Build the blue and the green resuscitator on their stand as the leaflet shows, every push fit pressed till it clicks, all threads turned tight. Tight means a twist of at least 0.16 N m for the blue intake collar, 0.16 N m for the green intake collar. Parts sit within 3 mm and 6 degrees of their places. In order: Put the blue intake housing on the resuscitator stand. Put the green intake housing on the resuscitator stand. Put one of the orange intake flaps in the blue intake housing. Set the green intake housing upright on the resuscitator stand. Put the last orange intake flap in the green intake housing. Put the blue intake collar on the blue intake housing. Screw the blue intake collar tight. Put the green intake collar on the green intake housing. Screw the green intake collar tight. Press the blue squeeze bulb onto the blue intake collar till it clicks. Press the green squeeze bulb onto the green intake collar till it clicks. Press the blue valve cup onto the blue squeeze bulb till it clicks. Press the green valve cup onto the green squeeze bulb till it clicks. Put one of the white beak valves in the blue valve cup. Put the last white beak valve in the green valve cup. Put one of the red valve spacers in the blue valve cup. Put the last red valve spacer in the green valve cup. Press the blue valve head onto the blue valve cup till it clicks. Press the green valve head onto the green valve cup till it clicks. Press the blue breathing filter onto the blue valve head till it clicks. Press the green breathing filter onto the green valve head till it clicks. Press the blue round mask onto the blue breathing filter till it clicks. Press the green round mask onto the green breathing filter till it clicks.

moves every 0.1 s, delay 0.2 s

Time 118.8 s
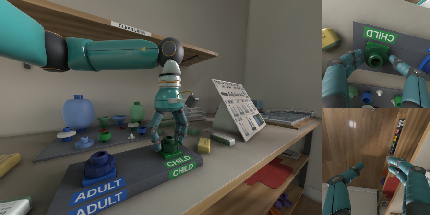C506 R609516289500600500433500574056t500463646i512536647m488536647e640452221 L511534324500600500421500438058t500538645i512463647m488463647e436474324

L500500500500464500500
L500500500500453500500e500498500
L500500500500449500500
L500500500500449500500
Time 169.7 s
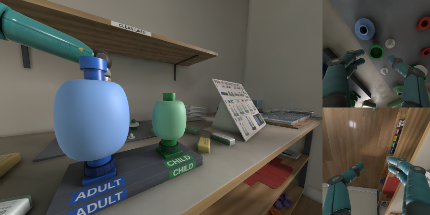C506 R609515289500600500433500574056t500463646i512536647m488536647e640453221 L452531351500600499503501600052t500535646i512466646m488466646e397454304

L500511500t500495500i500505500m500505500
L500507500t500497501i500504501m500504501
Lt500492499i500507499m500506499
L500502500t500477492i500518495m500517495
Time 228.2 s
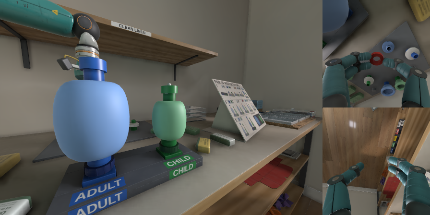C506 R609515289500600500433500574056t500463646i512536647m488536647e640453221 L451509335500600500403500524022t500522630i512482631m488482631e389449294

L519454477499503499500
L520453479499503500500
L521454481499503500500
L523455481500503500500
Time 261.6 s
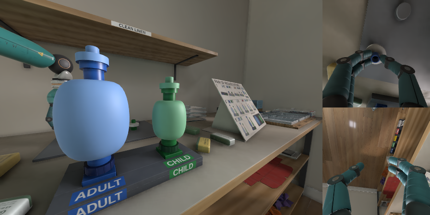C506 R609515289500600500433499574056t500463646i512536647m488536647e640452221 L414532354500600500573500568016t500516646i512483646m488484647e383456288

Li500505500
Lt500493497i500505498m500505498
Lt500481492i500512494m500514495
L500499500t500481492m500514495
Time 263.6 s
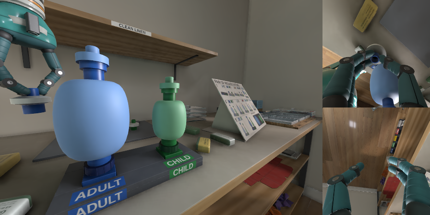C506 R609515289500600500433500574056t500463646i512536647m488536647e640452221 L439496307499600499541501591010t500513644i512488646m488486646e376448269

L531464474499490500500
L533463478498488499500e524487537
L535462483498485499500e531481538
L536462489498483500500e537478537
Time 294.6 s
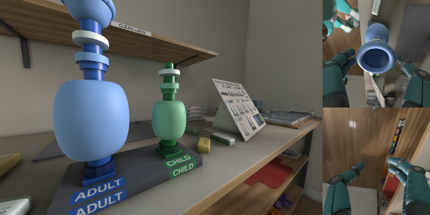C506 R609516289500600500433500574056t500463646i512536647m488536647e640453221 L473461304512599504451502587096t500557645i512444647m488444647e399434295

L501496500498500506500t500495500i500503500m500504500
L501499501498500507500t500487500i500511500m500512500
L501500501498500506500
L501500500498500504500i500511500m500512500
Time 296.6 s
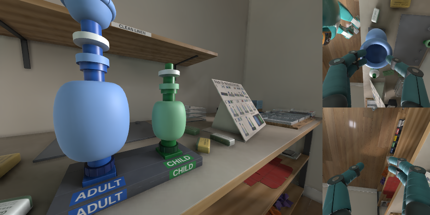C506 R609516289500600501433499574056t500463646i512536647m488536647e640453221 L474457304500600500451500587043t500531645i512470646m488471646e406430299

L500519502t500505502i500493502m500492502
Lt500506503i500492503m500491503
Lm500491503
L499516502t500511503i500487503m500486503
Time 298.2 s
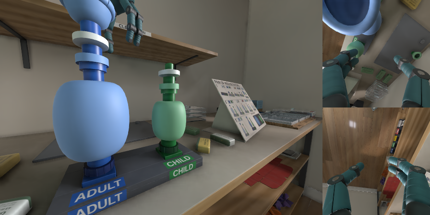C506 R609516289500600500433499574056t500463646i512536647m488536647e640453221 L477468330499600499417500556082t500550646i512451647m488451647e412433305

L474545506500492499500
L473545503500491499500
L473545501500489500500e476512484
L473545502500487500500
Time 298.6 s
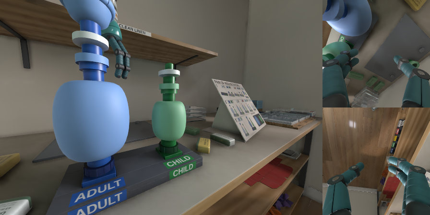C506 R609516289500600501433499574056t500463646i512536647m488536647e640453221 L465488335500600500411500546082t500550646i512451647m488451647e401442302

L472543508501487500500
L471540515500487500500
L472534525500488500500
L474528534500489500500
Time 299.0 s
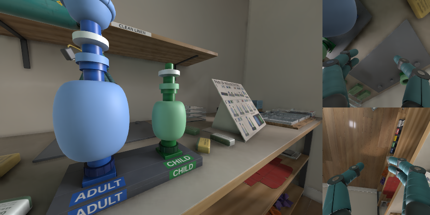C506 R609516289500600501433499574056t500463646i512536647m488536647e640453221 L453508337500600500404500528082t500550646i512451647m488451647e392448296

L476522541500491501500
L478517545501493501500
L480512547501495500500
L481508548501496500500e519506520
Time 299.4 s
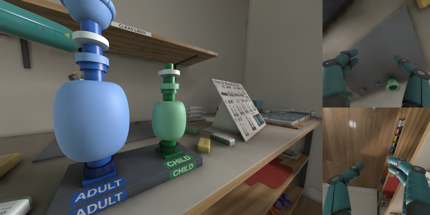C506 R609516289500600501433499574056t500463646i512536647m488536647e640453221 L442520353500600499401500513082t500550646i512451647m488451647e391452297

L483506550501496500500e525505523
L485504550501497500500
L487502546501498501500
L489500542
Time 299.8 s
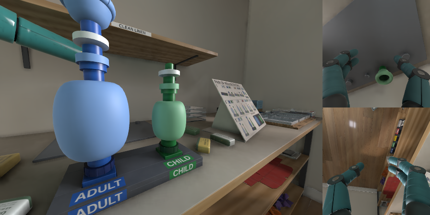C506 R609516289500600500433500574056t500463646i512536647m488536647e640453221 L433524375500600499400501506082t500550646i512451647m488451647e400455306

L492499535501499500500
L494499527
L495499522
L497499516
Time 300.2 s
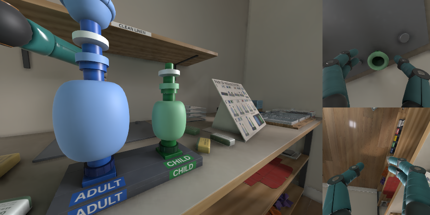C506 R609516289500600500433500574056t500463646i512536647m488536647e640453221 L429524390500600500400500504082t500550646i512451647m488451647e415461317

L500500508
L500500503
hold
hold
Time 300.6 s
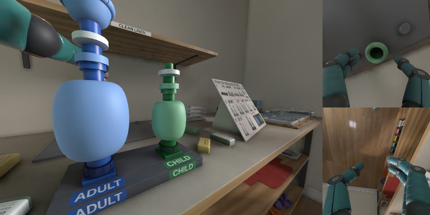C506 R609516289500600500433500574056t500463646i512536647m488536647e640453221 L428524397500600500400500504082t500550646i512451647m488451647e428465322

hold
L499513502
L498526503499500500500t500497500i500504500m500504500
L499531502t500489500i500512500m500512500e530526507
L501529500i500512500m500512500e508518502
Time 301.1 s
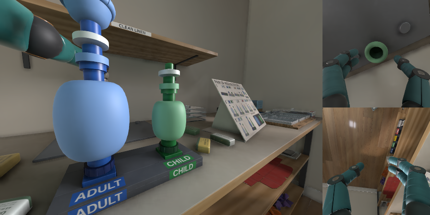C506 R609516289500600501433499574056t500463646i512536647m488536647e640453221 L427526398500600500400500504082t500550646i512451647m488451647e430467323

L500522499t500491500i500512500m500512500
L499514499t500493500i500512500m500512500
L500507500t500489500i500511500m500512500e503505500
Lt500489500i500505500m500505500
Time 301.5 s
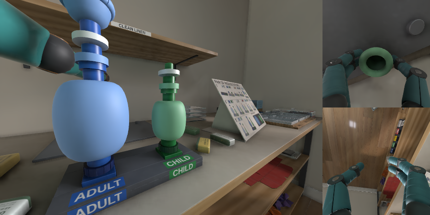C506 R609516289500600500433500574056t500463646i512536647m488536647e640453221 L427538398500600499400500504060t500540646i512463647m488463647e436475324

Lt500495500i500505500m500505500
L500500500t500494500i500506500m500505500
Lt500494500m500505500
Li500506500m500505500
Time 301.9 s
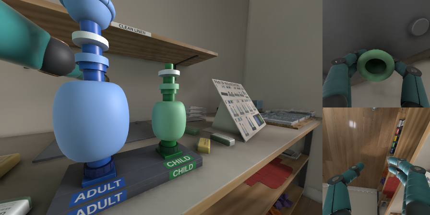C506 R609516289500600500433499574056t500463646i512536647m488536647e640453221 L427540398500600499400500504040t500529646i512472647m488472647e436477324

Lt500494500i500506500m500505500
Lt500494500i500506500m500505500
Lt500499500i500501500m500501500
Lt500486494i500511496m500511496
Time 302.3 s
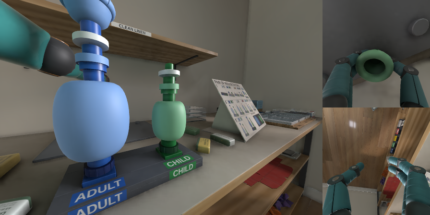C506 R609516289500600500433500574056t500463646i512536647m488536647e640453221 L427540398500600499400500504027t500523646i512479647m488478647e436477324

Lt500472486i500522490m500521491
Lt500464479i500530486m500529486
Lt500466481i500528487m500528487
hold
hold
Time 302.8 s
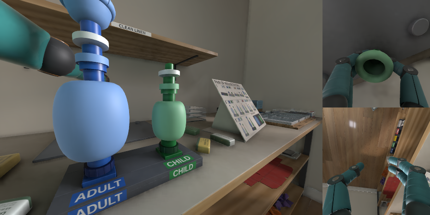C506 R609516289500600500433500574056t500463646i512536647m488536647e640453221 L427540398500600499400500504022t500520644i512481646m488480646e436477324

hold
L500494500e510501502
L500486500e498493501
L502478498e471479496
L502473495e462473491
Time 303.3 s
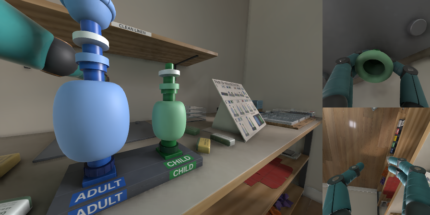C506 R609516289500600500433500574056t500463646i512536647m488536647e640453221 L427539398500600499400500504022t500520644i512481646m488480646e438477324

L504474490
L509478484
L511479479500499499500
L513481476
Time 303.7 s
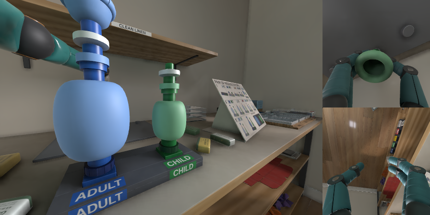C506 R609516289500600500433500574056t500463646i512536647m488536647e640453221 L429527395500600500400500504022t500520644i512481646m488480646e425467321

L521482471
L531482465
L539486465499501499500
L544492468499502499500
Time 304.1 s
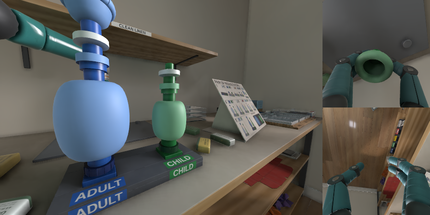C506 R609516289500600500433499574056t500463646i512536647m488536647e640453221 L437519383500600500400500503022t500520644i512481646m488480646e411458314

L549497474499502499500
L552501479499502499500e514495507
L553502482499503499500e520495510
L554502484500503499500
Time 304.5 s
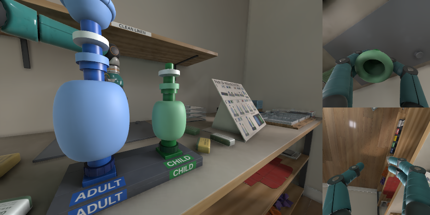C506 R609516289500600500433500574056t500463646i512536647m488536647e640453221 L457516370501600500400501505022t500520644i512481646m488480646e408454311

L554501486500504500500
L554497487500504500500
L553490488500504499500e535490510
L550483488500505499500
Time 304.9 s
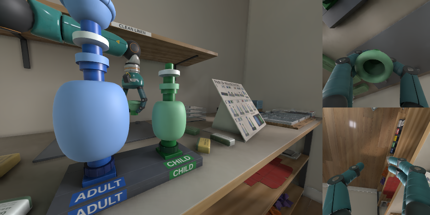C506 R609516289500600500433500574056t500463646i512536647m488536647e640453221 L480516363501600499401501510022t500520644i512481646m488480646e418453317

L544473487500505499500
L538464487500505499500
L530457486500506499500
L523453484500507499500
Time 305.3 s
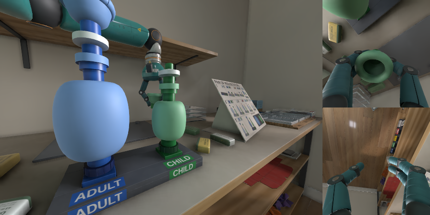C506 R609516289500600500433500574056t500463646i512536647m488536647e640453221 L501507357502600499402502517022t500520644i512481646m488480646e433448320

L516452480500508499500
L512452476500510499500
L509458468499512500500
L506465460499514500500
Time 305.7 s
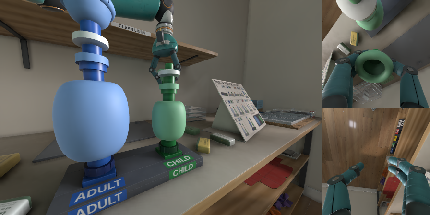C506 R609516289500600500433500574056t500463646i512536647m488536647e640453221 L511486349504600499404504528022t500520644i512481646m488480646e441440318

L504476461500514500500
L502488467500512500500
L501496479499507499500
L500499492499503499500
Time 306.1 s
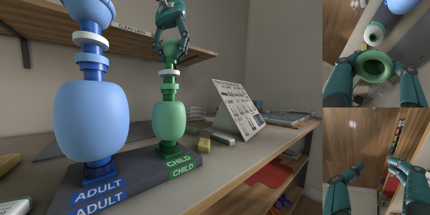C506 R609516289500600500433499574056t500463646i512536647m488536647e640453221 L513472333503600499412504547022t500520644i512481646m488480646e441432315

Le500496498
L500500500
hold
hold
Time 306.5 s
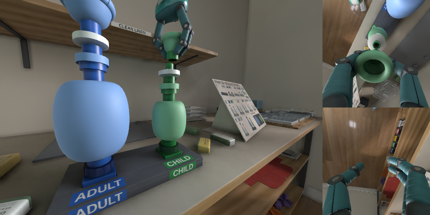C506 R609516289500600500433500574056t500463646i512536647m488536647e640453221 L513472329504600498414505551022t500520644i512481646m488480646e440431314

hold
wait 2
L495504492499500500500
L491508485499500499500
L493510489
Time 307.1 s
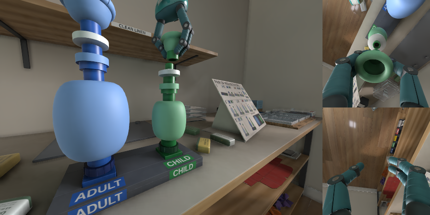C506 R609516289500600500433499574056t500463646i512536647m488536647e640453221 L513472328504600498414505551022t500520644i512481646m488480646e440431314

L497511496
L500512500499500500500
L501510501
L500505500t500468482i500528487m500528487
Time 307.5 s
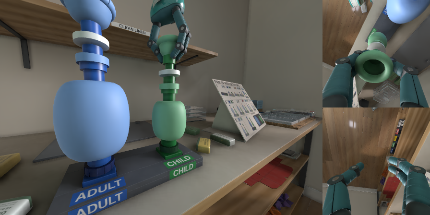C506 R609516289500600501433499574056t500463646i512536647m488536647e640453221 L510477325505600497414506551022t500520644i512481646m488480646e435432314

hold
L500500500
hold
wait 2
L500504500
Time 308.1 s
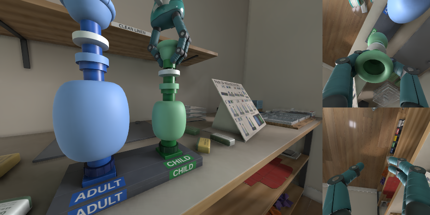C506 R609516289500600500433500574056t500463646i512536647m488536647e640453221 L510479325505600496414506551022t500520644i512481646m488480646e435433314

L500508500
L500510500
L500513500
L499516501
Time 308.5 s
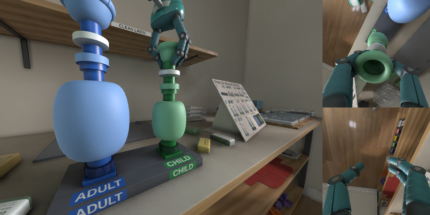C506 R609516289500600501433499574056t500463646i512536647m488536647e640453221 L511480325506600497414507551021t500519644i512481645m488480645e435434315

L499518501t500467482i500527488m500527488
L499518501
hold
hold
